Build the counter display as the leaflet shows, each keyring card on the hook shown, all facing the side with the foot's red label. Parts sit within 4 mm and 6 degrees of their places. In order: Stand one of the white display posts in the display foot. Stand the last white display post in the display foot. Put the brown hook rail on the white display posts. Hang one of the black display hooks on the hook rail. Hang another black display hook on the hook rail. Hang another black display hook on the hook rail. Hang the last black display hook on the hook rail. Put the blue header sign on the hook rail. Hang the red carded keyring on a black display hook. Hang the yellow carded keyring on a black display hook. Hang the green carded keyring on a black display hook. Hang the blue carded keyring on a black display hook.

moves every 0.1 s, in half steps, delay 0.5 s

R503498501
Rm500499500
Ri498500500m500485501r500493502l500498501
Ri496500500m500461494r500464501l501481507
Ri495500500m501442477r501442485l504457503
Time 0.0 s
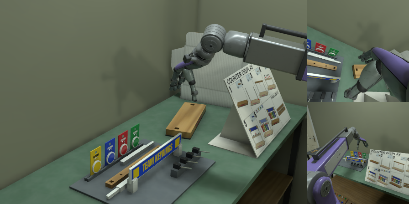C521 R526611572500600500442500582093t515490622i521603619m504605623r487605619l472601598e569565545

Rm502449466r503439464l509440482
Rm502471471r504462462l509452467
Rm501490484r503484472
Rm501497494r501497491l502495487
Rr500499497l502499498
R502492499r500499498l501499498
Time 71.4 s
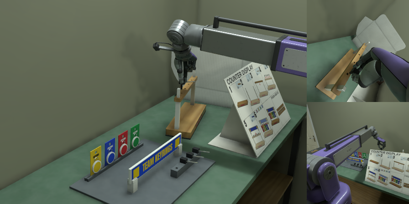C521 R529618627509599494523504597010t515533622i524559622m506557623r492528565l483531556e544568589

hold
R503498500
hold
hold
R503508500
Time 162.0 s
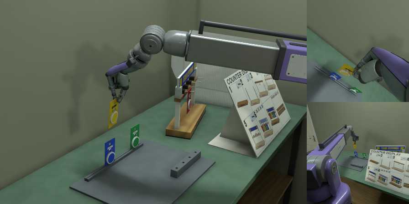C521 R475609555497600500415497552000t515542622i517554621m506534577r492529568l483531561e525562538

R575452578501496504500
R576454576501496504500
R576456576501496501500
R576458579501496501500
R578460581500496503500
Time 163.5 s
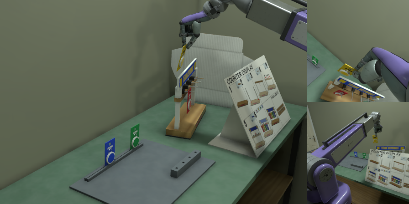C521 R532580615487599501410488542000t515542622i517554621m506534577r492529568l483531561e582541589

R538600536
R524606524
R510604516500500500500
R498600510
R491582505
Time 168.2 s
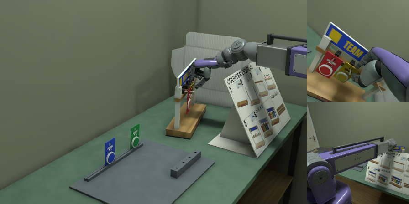C521 R542627641468594507412467534002t516532622i516563622m506536585r492531575l482531566e600587612

R503496500t500501500
R507482499
R513464496
R514450495
R511442495
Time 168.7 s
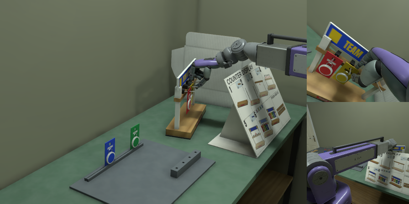C521 R542627641468594507412467534002t515532622i516563622m506536586r492531578l482533570e600587612

R497426486500500497500
R481414474499502496500
R457416455499504493500
R440432441497506491500
R429452427497508489500
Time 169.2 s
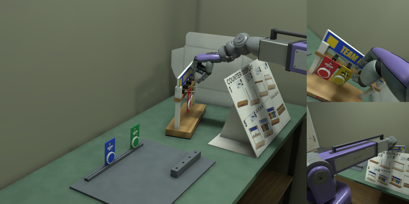C521 R544619641468594507412467534002t515533622i516563622m506537587r492531578l482533570e601582611

R422470419496508487500
R419488416496508487500
R418498418496508487500
R421510418496510487500
R421518418495510489500
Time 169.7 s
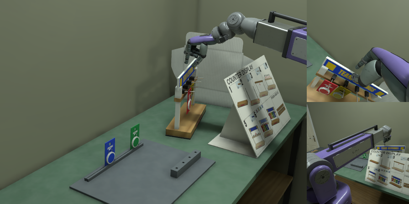C521 R535601631473596507411473537002t515533622i516563622m506537587r492531578l482533570e594564604

R424530421496508490500
R426540424496506490500
R431552428496506490500
R435562432496508490500
R442574440496506490500
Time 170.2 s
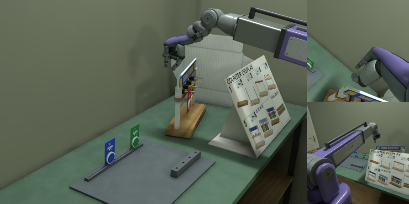C521 R515600610486599505412485546002t515533622i516563622m506537587r492531578l482533570e571558586

R450582448496506493500
R460586458497504494500
R469584468497504497500
R483568483499502499500
R496546493
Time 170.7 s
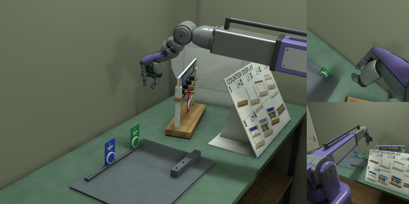C521 R496613591495600502415495552002t515533622i516563622m506537587r492531578l482533570e549565571

R503520500
hold
R504498501
hold
hold
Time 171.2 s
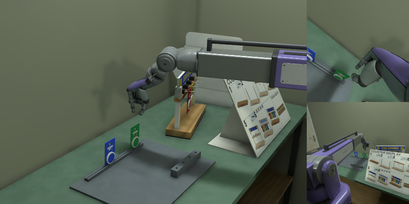C521 R488634583500600500416500554002t515533622i516563622m506537587r492531578l482533570e537583563

hold
hold
R504496501
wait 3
R504512499500502500500
R507528499
R507538499500502500500
R503538500
R503532500
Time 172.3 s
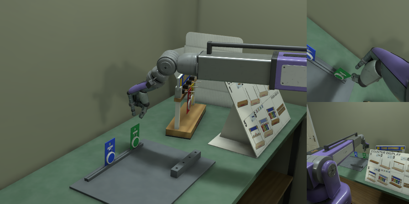C521 R488635583500600500416500554002t515533622i516563622m506537587r492531578l482533570e538584563

R503522500
R504512501
hold
hold
R503496500
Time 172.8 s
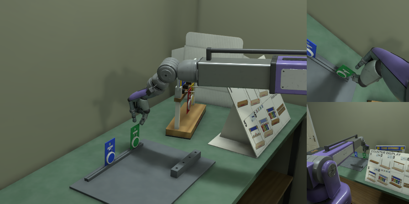C521 R489643583500600500417500555002t515533622i516563622m506537587r492531578l482533570e538590562

hold
Rt500504500i501497500
Rt500506499i501495499
Rt500506500
Rt499505500i500496499
Rt500504500i500499500
Rt500505500
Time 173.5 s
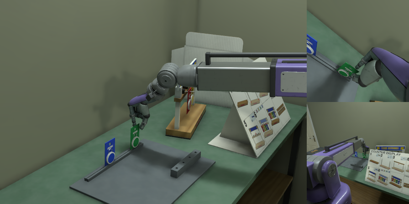C521 R489646583500600500417500555002t515533622i516563622m506537587r492531578l482533570e538593562

Ri500499500
Ri501496499
hold
Ri500496499
Rt500506498i500499500m500499499l501500500
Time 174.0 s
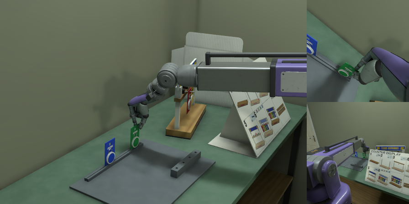C521 R489646583500600500417500555000t515539622i517557621m506537587r492531578l482533570e538593562

Rt500510496i500496499m500498496r500499496l501499497
Rl501499496
Ri501495498m500498496r500499496l501499496
Rm500498496r500499496l501499496
Rm500498496r500499496l501499496
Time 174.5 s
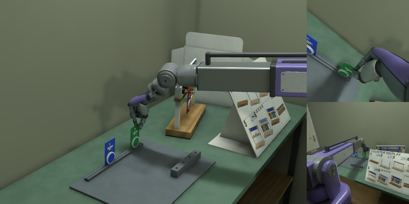C521 R489646583500600500417500555000t516540623i517555621m506538588r492531578l482533570e538593562

Rm500498496r500499496
Rm501498496r500499496l501500498
hold
Ri501494499m501498496r500500497
hold
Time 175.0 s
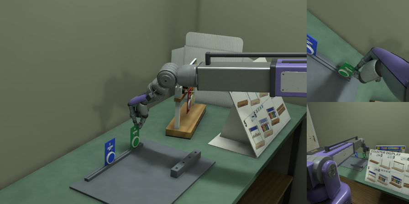C521 R489646583500600500417500555000t516542622i517555620m506537585r492530573l483531565e538593562

hold
hold
Rm500498496
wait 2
R503482500
R503466500m500499496r499500498
